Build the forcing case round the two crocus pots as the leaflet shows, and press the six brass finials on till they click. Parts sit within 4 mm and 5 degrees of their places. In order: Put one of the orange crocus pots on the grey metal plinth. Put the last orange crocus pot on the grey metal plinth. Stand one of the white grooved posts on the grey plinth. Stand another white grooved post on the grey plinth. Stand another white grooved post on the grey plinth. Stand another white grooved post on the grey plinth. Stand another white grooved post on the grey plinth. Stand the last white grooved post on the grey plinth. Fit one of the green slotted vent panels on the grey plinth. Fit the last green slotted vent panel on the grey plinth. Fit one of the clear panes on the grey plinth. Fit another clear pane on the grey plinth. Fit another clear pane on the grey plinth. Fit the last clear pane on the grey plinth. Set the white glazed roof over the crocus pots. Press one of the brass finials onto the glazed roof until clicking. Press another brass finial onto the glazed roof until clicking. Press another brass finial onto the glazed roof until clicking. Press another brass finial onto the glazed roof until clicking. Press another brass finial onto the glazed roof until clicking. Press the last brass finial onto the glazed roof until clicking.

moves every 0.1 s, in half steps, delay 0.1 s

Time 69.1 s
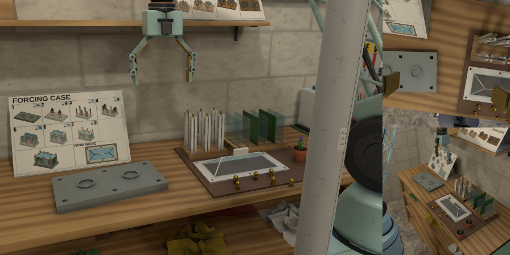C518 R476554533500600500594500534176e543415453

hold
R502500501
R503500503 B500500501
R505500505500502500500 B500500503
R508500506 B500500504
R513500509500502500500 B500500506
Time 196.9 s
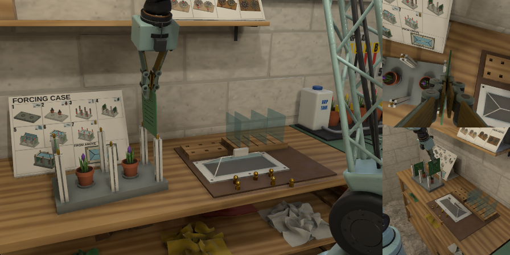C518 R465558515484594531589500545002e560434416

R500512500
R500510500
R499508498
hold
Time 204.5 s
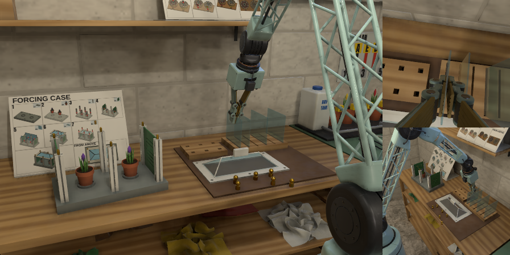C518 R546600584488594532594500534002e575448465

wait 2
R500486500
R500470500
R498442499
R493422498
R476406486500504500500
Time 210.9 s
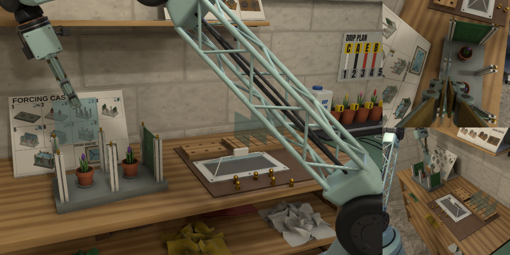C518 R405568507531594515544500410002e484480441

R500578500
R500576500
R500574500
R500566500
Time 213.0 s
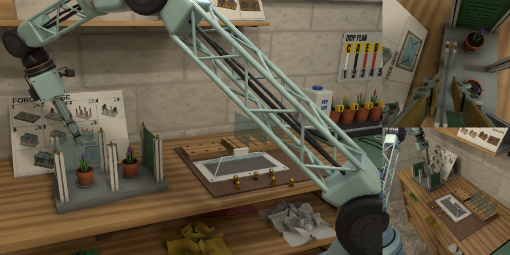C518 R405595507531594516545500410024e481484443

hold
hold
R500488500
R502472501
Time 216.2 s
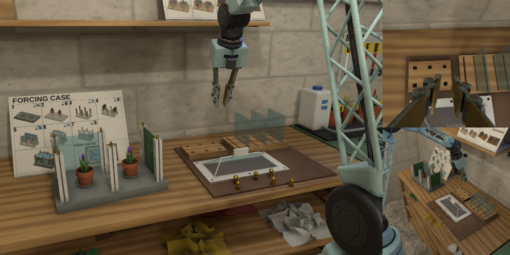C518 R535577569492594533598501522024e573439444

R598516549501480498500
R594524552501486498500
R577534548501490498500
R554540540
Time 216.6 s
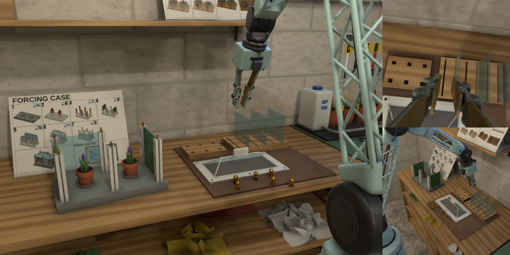C518 R554582579488594531594501533024e580442453

R528540528
R510530516
R497516505
R496506501
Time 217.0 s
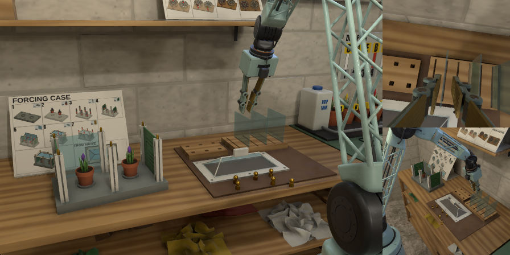C518 R558589583488594531594501534024e581445459

hold
hold
hold
hold
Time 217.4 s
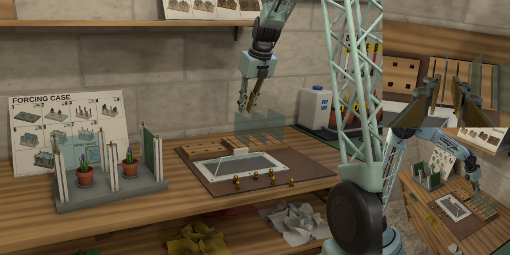C518 R558589583489594532594500533024e581444458

R499510502500498500500
R498522507
R495542514
R494552518
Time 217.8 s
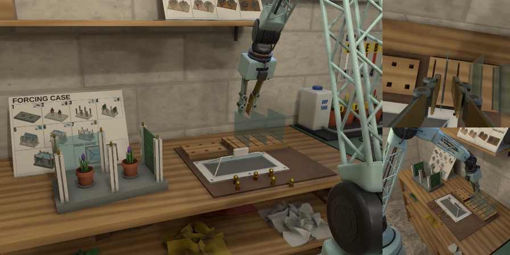C518 R557593585489594532594500534024e580446462

R494546516502500501500
R496530509
R499512504
hold
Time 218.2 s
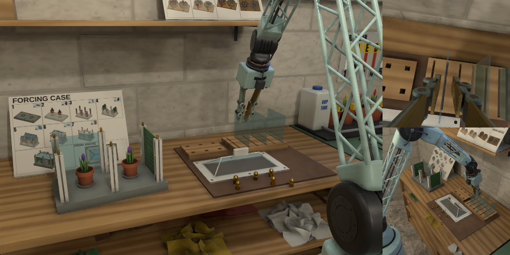C518 R556600587488594532594500534024e579449467

hold
R500498500500500500476
hold
hold
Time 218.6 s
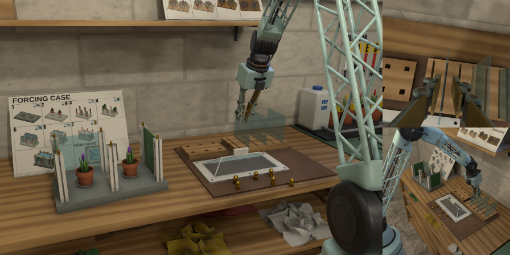C518 R556600587488594532594500534018e580449467

hold
hold
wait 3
R500488500
R500470500
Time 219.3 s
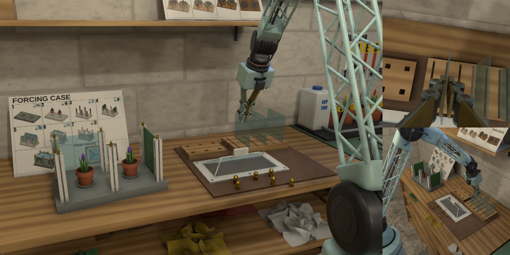C518 R556600587488594532594500534002e580449466

R498442499
R493424496
R478412487499506498500
R459410480500510500500
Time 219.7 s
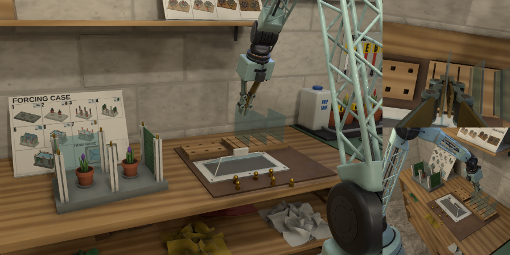C518 R555587587488594533594500534002e580445458

R438420467500518500500
R423434460500524500500
R412448455500532500500
R409456452498536501500
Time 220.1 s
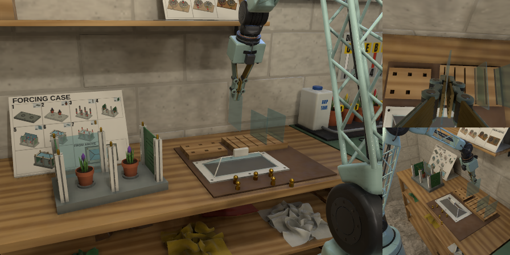C518 R542572580494594535598499519002e574440447

R404464451498536501500
R404468449498538501500
R403472447499538502500
R403474447499538502500
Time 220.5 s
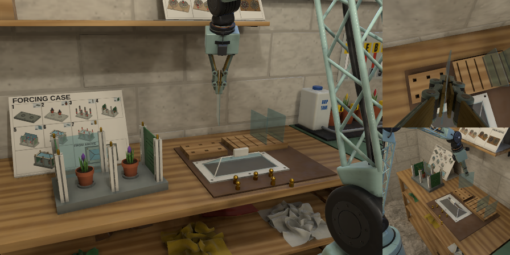C518 R522564569504593535600499492002e565439440

R403474447497538503500
R403474447496538501500
R405474446496538501500
R403474447498538501500
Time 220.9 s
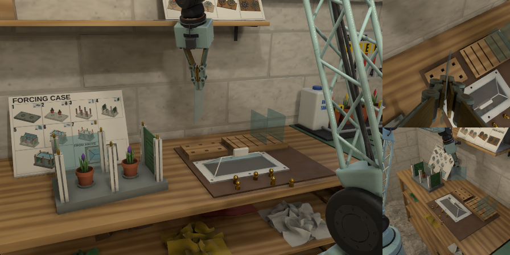C518 R503558558513594533593499464002e554441438

R403476447498538501500
R403478447498538501500
R403476447498538501500
R403476447497538503500
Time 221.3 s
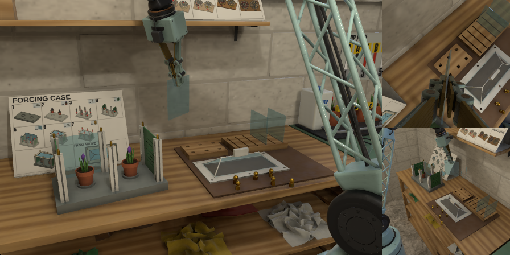C518 R483552547522593528580500440002e541445439

R404476449496538501500
R404478449498538501500
R401480447498536501500
R401486447498532501500
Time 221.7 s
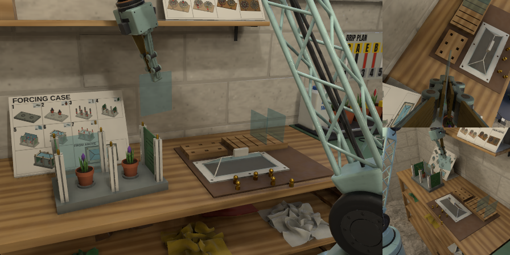C518 R463546536528594522561500420002e526452442

R402496449498526501500
R409508454498518501500
R431524464498512501500
R452536475
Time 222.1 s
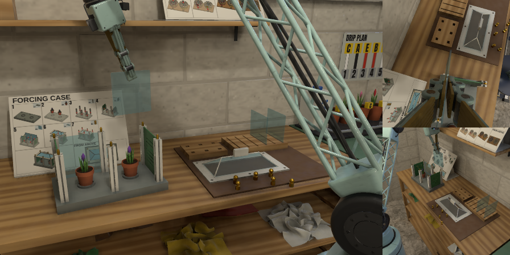C518 R444545526531594517546500411002e512460443

R474542488497502503500
R490534494
R498520501
hold
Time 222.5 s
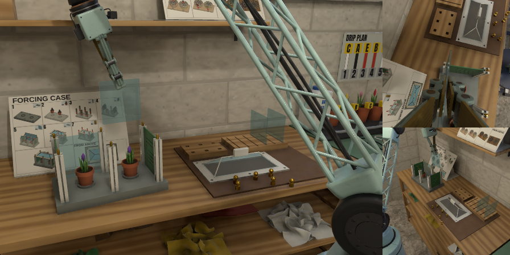C518 R439553523531594515544500410002e509462444

hold
hold
hold
R501502502
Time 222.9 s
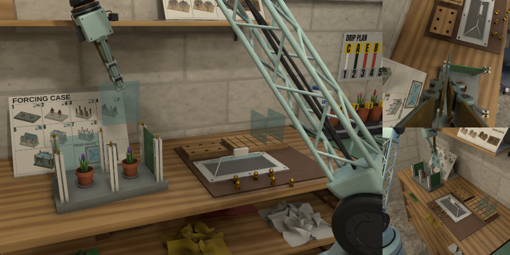C518 R439553523531594515544500410002e510461444

R502508501501500498500
R502512501
R500512500
R500510500
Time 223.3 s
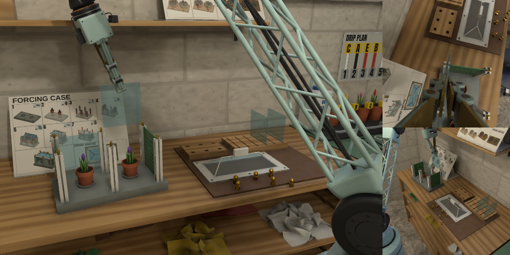C518 R439555524532594515544500410002e509462444

R500512500
R500512500
R500512500
R500510500
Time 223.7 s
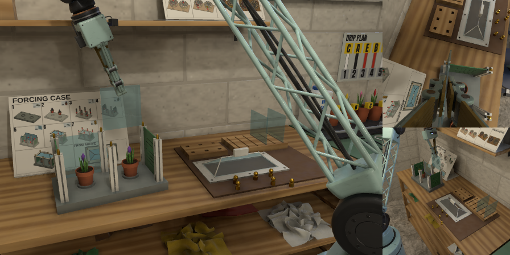C518 R439557524532594515544500410002e509462444

R500510500
R500510500
R500510500
R500508500
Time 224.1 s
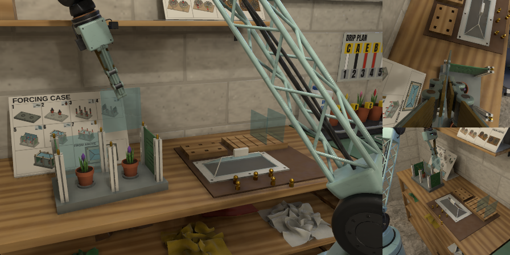C518 R439560524532594515544500410002e508462444

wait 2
R500500500
hold
R500508500
R500518500
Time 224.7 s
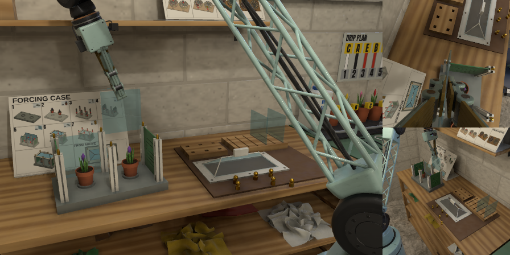C518 R439560524532594515544500410002e508462445

R500538500
R500558500
R500572500
R500578500
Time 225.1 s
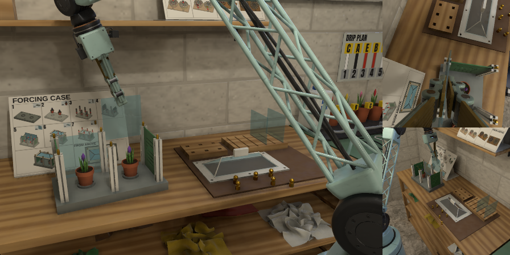C518 R439570524532594515544499410002e506464446

R499578498
R500578500
R500570500
R500560500
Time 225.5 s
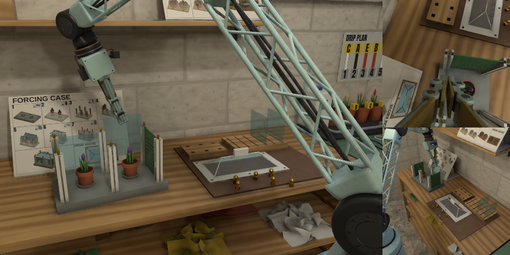C518 R439586524532593515544499410002e503468448

R500546500
R500532500
R502516499
hold
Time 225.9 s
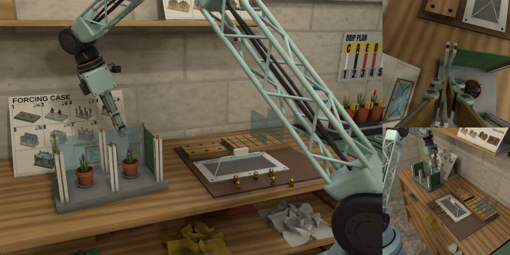C518 R439595524531594515544500410002e502469449

R500504500
hold
hold
R500500500
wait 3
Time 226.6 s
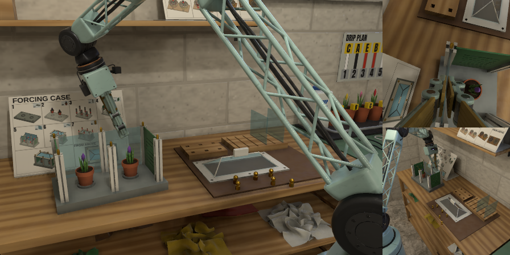C518 R439595524531594515544500410002e502469449

R500500500500500500518
hold
hold
hold
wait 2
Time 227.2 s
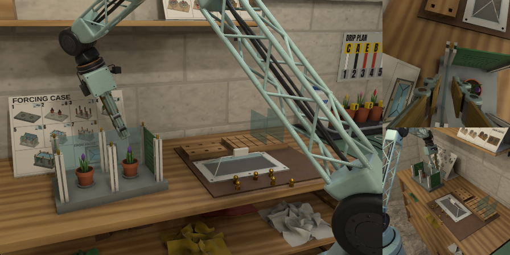C518 R439595524531594515544500410024e502469449

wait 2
R500488500
R502474501
R514450505
R528436513500498500500
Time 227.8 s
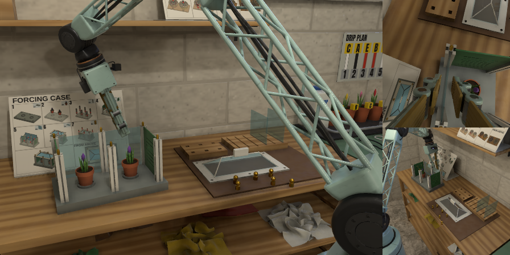C518 R440590524531594516545500410024e504467448

R554434525500492500500
R577444534500486500500
R596460541500480500500
R603472545499474498500
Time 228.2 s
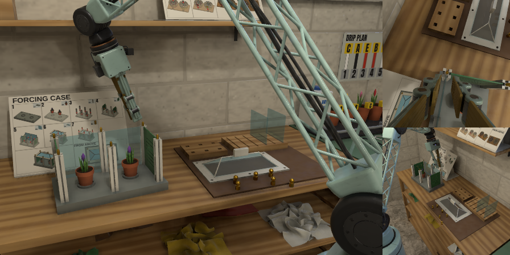C518 R455578530529594518553500415024e517458446

R605486547499470498500
R605492547501466498500
R608494548502464499500
R608496548502462499500
